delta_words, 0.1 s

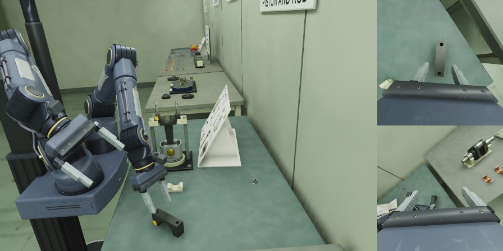R -225 307 567, 74 66 -17, -45 29 -85, 110. L -134 545 710, 28 93 -23, -63 0 -77, 58. Base. Camera 631, -3 37 93, 100 8 0

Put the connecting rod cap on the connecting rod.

R right 0 tipaway 0 L right 2 down 5 near 2 tipaway 0 B500500500
